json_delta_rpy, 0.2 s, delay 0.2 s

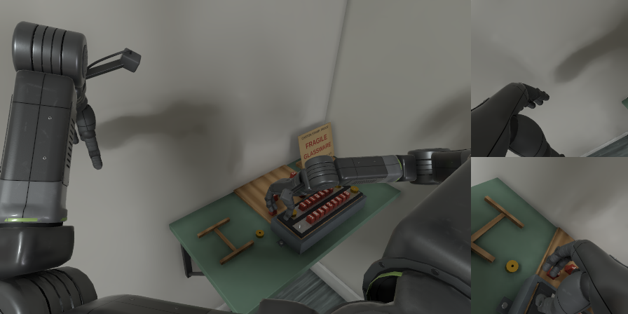R 436 -138 87, -1 -1 -100, 100 3 -1, 35, tips 14 22 124, 24 72 125, 7 72 126, -10 39 63, -21 39 56. L 556 288 413, 0 0 -100, -100 0 0, 96, tips 15 12 123, 21 -106 124, 4 -106 125, -13 -107 122, -28 -104 102. Base. Camera 18 349 704, 66 -51 -56, -61 -79 0

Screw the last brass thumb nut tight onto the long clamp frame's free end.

{"right": {"position": {"x": 5.6, "y": 13.3, "z": -12.5}, "rotation": {"roll": 0.0, "pitch": -0.1, "yaw": 6.5}, "little": {"little_x": -0.4, "little_y": 0.1, "little_z": 1.0}}}
